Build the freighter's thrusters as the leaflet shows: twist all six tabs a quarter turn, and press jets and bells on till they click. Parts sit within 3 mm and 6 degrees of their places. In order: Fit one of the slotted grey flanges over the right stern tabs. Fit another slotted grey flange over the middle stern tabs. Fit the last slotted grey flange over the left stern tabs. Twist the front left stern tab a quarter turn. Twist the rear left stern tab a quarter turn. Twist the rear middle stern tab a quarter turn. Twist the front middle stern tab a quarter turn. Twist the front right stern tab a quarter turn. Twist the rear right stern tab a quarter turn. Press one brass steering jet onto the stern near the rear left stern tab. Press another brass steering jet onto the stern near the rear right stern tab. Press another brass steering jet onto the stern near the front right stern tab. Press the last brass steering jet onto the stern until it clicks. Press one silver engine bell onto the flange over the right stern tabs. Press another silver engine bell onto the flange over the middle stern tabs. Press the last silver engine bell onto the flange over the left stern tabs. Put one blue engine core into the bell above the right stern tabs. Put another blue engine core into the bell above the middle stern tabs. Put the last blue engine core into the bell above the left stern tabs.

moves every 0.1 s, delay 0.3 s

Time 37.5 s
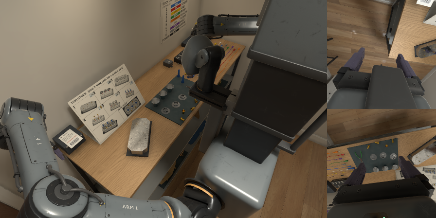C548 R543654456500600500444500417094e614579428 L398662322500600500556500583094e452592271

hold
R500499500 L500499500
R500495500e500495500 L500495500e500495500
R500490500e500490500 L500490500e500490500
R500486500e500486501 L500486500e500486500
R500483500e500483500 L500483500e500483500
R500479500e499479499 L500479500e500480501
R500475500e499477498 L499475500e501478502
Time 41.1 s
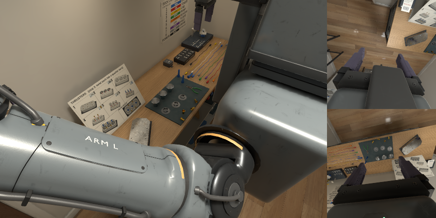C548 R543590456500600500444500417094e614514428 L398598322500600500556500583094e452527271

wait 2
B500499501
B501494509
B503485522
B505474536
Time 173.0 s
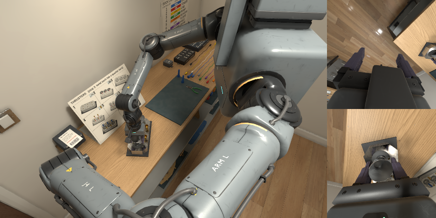C548 R465718387499600501400499503054e487611446 L446672291500600500507500600094e500569254

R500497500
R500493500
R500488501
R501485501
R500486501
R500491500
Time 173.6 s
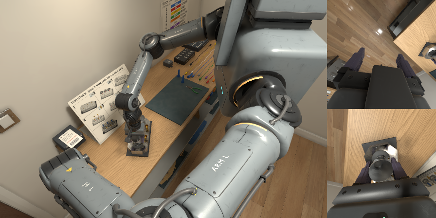C548 R465716387499600500400499503054e487609447 L446672291500600500507500600094e500569254

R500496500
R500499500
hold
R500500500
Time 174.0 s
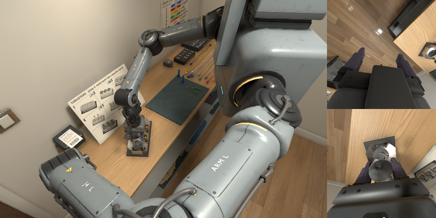C548 R465711387499600501400499503054e486607448 L446672291500600500507500600094e500569254

R500501500
R500504500
R500509500
R500512500
R501514500
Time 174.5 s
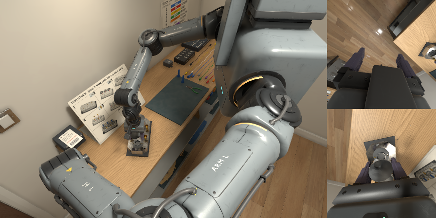C548 R465711387499600501400499503054e486607448 L446672291500600500507500600094e500569254

R500512500
R500509499
R500507500
R500505500500500500512
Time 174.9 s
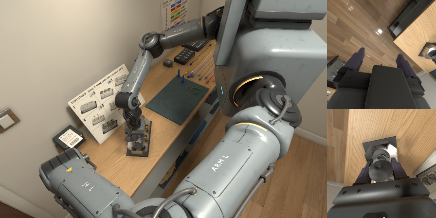C548 R465717387500600501400500503054e487610447 L446672291500600500507500600094e500569254

R500502500
hold
hold
R500499500
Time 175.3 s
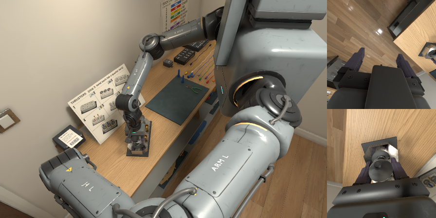C548 R465719387500600501400499503056e487611446 L446672291500600500507500600094e500569254

R499493500
R499485500
R500482500
R501484500
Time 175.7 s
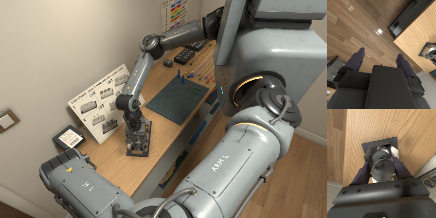C548 R465718387499600501400499503066e487611446 L446672291500600500507500600094e500569254

R500490500
hold
hold
R500500500500500500478
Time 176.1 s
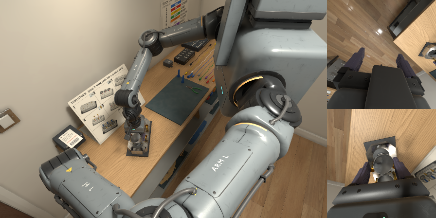C548 R465711387499600501400499503066e486607448 L446672291500600500507500600094e500569254

hold
hold
hold
hold
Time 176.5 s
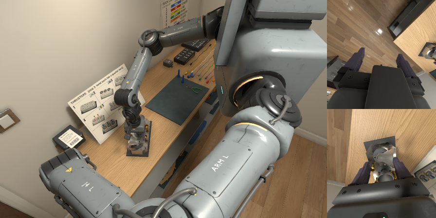C548 R465711387499600501400499503066e486607448 L446672291500600500507500600094e500569254

hold
R500501500
R500503500
R501506500
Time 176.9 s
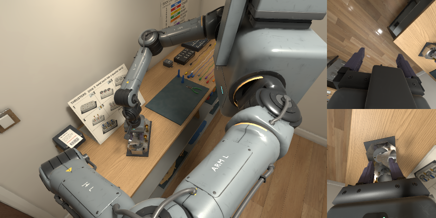C548 R465711387499600501400499503044e486607448 L446672291500600500507500600094e500569254

R502507501
R502507501
R502507501
R502506501
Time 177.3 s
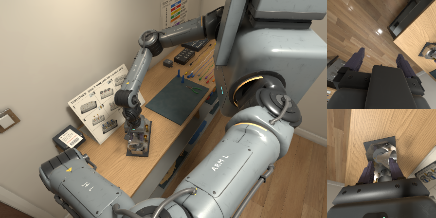C548 R465713387499600501400499503044e486608448 L446672291500600500507500600094e500569254

R501504501
R500501501
R499496499
R498492499
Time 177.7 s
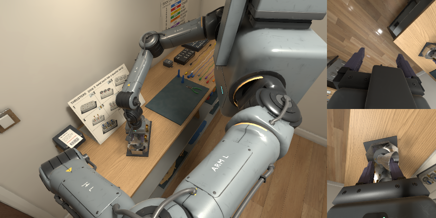C548 R466715388499600501400499503044e487610448 L446672291500600500507500600094e500569254

R497490499
R498490499500500500522
R499493499
hold
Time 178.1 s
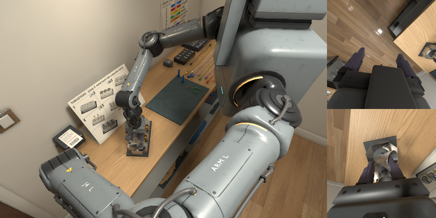C548 R466714388499600501400499503044e486609448 L446672291500600500507500600094e500569254

hold
hold
hold
R500501500
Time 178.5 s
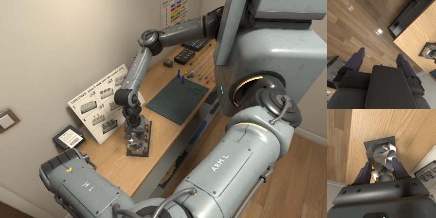C548 R465711387499600501400499503065e486607448 L446672291500600500507500600094e500569254

R500507500
R500513500
R501516499
R500515500
R500509500
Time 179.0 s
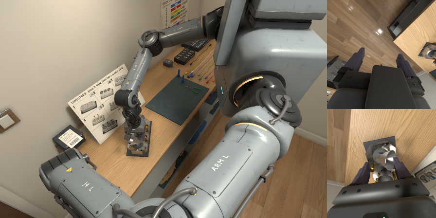C548 R465714387500600501400499503066e486609447 L446672291500600500507500600094e500569254

hold
hold
R500500500500500500460
R500500500500500500460
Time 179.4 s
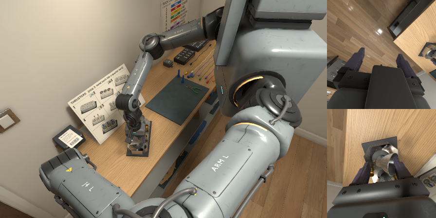C548 R465718387499600501400499503066e487611446 L446672291500600500507500600094e500569254

R500500500500500500460
hold
R500500500500500500460
R500500500500500500460
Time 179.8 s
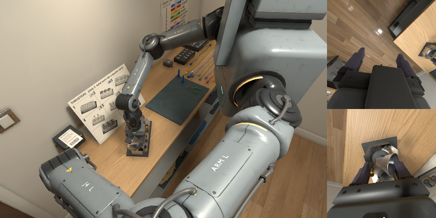C548 R465718387499600501400499503058e487611446 L446672291500600500507500600094e500569254

R500500500500500500471
hold
hold
hold
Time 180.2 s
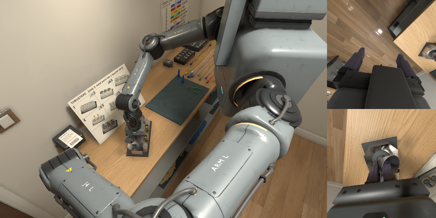C548 R466718387500600501400500503010e487611446 L446673291500600500507500600094e500569254

hold
hold
R496498500
R496497499
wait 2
R497499500
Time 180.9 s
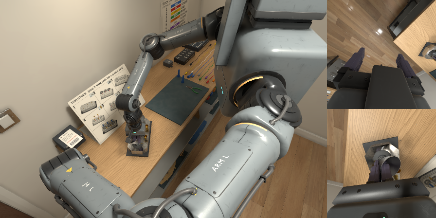C548 R466718387500600501400500503009e487611446 L446673291500600500507500600094e500569254

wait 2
R498497500
R498494500
R499490501
R500488501
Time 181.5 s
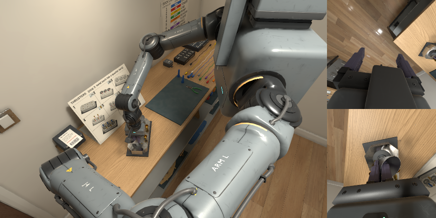C548 R465718387500600501400500503009e487611446 L446673291500600500507500600094e500569254

R500490500
R500493500
hold
R501499500
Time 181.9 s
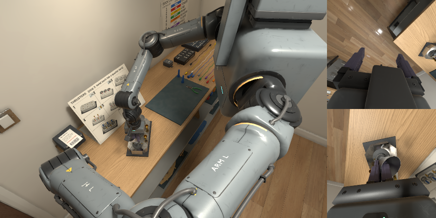C548 R465713387499600501400499503009e486608448 L446672291500600500507500600094e500569254

hold
hold
R500501500500500502500
R501502500500500505500
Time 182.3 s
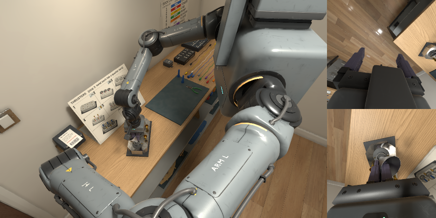C548 R465712387499600501400499503009e486608448 L446672291500600500507500600094e500569254

R502503500501500510500
R503504500501500514500
R503505499501500516500
R503504499502500517500
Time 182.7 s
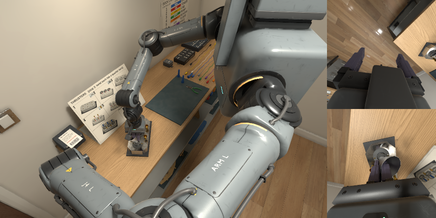C548 R465712387496600501400496503009e486608449 L446672291500600500507500600094e500569254

R503504499502500517500
R503503499501500516500
R503502500501500512500
R502501500500500507500
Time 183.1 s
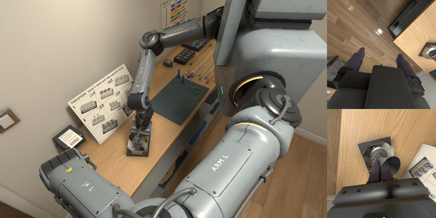C548 R467714387470595503405470503009e487610449 L446672291500600500507500600094e500569254

R500501500500500503500
hold
R500500499
hold
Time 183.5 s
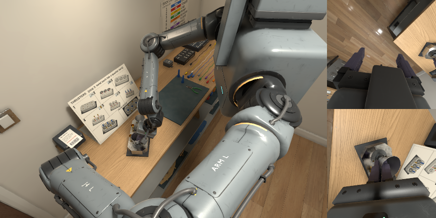C548 R468715387456590504410456502009e488612448 L446672291500600500507500600094e500569254

hold
R500502500
R500504500
R500506499
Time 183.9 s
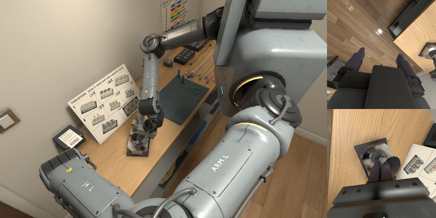C548 R468715387456590504410455502009e488612448 L446672291500600500507500600094e500569254

R500506499
R500506500
R500506500
R500505500
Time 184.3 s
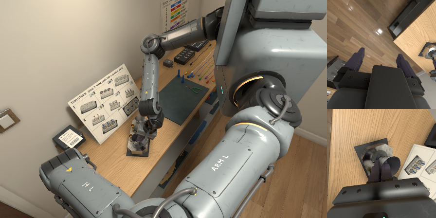C548 R468717386456590504410456503009e488613447 L446672291500600500507500600094e500569254

R501504499
hold
hold
hold
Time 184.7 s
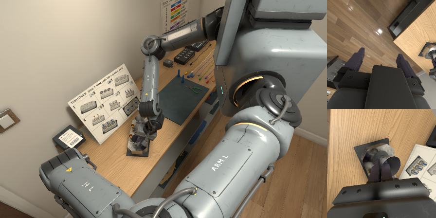C548 R468720387455589504411455502009e489614447 L446672291500600500507500600094e500569254

R500500499500499500510
R500500499500499500507
hold
hold
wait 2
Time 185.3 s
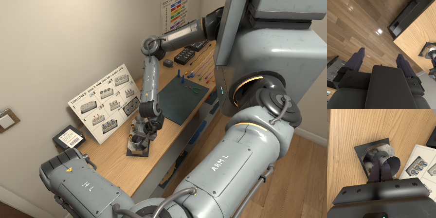C548 R468720387455589504411455502009e489614447 L446672291500600500507500600094e500569254

hold
hold
R501498501
R503495500
R505489500
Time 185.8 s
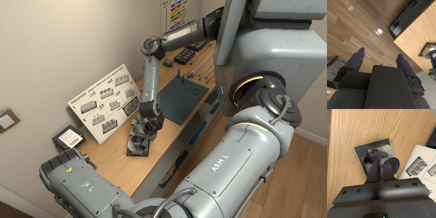C548 R468720386456589504410455502016e489614447 L446672291500600500507500600094e500569254

R508483499
R509480499
R508480499500500499500
R503483500500501496500
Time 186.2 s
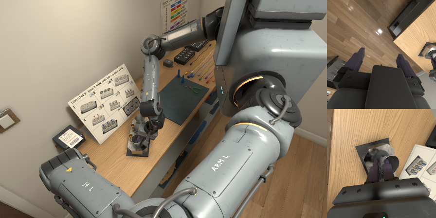C548 R469716386455589503411455502016e488613448 L446672291500600500507500600094e500569254

R498490501500501491500
R493496501499500486500
R490499501498500483500
R489501501498500481500
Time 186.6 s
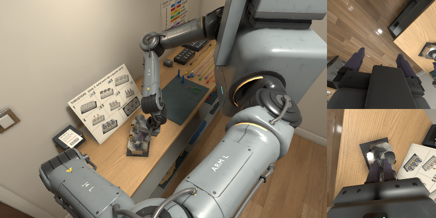C548 R472708386460591503409459502016e487610449 L446672291500600500507500600094e500569254

R489502501498500481500
R490501501498500484540
R493500501499500488540
R497500501499500493540
